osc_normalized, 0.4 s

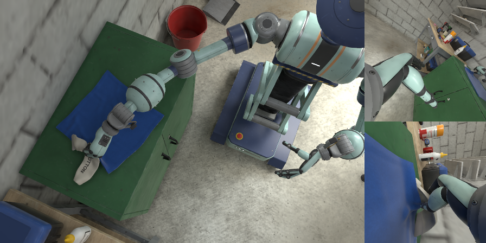R 759 -669 950, 36 -68 -64, 93 29 22, 0, tips 14 37 124, 16 54 125, 6 45 63, -10 43 55. L 479 26 926, 7 -93 -36, -97 -14 19, 96, tips 15 12 123, 21 -106 124, 4 -106 125, -13 -107 122. Camera 784 -255 2058, -24 -11 -96, -40 91 -1

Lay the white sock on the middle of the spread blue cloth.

[0.025, -0.008, -0.107, 0.328, -0.247, -0.103, 1.00, 0.000, 0.000, 0.000, 0.000, 0.000, 0.000, 0.000, 0.000, 0.000, 0.000, 0.000, 0.000, 0.000, 0.000, 0.000, 0.000, 0.000, 0.000, -1.00, 0.000, 0.000, 0.000, 0.000, 0.000, 0.000, 0.000, 0.000, 0.000, 0.000, 0.000, 0.000]
